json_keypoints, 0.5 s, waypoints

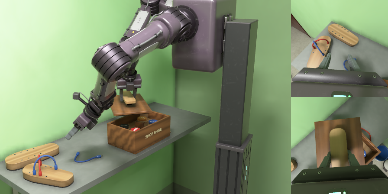R 410 -18 211, 25 -28 -93, -75 -66 0, 49. L 466 325 151, 65 17 -74, 25 -97 0, 53. Base. Camera -423 1340 729, 45 -84 -31, -88 -48 0
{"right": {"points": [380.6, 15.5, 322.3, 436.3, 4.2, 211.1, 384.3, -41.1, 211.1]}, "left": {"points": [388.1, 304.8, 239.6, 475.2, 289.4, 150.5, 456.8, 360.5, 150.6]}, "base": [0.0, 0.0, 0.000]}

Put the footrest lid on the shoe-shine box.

{"right": {"points": [367.2, 16.1, 307.8, 400.8, -25.4, 196.6, 343.7, -32.3, 196.8]}, "left": {"points": [388.0, 304.7, 239.6, 475.1, 289.4, 150.5, 456.7, 360.6, 150.6]}}
